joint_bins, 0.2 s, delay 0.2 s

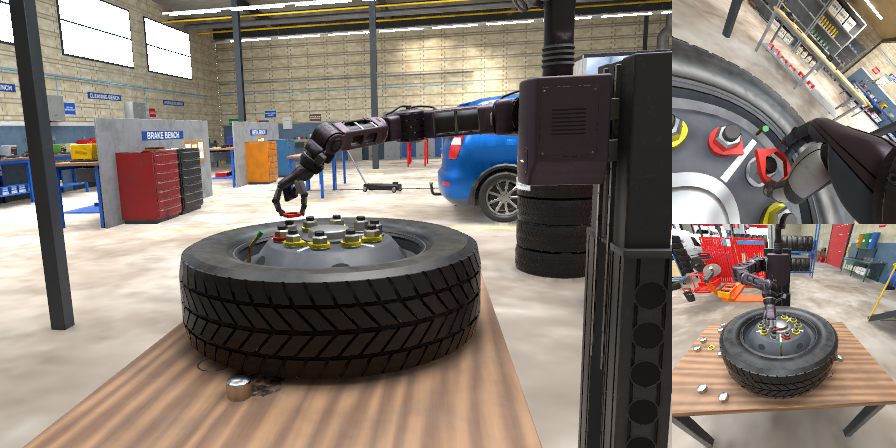R joints 87 19 -94 67 59 -61 57, 662 -47 267, 0 0 -100, 100 1 0, 37, tips 12 14 105, 20 63 105, 5 63 105, -8 35 48, -18 34 44. Torso joints 695. Base. Camera 328 1260 463, 17 -97 -17, -99 -16 -3

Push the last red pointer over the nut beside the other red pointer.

125 125 127 122 127 131 127 68 128 128 128 128 128 128 128 127 127 128 128 128 128 128 128 128 128 128 128
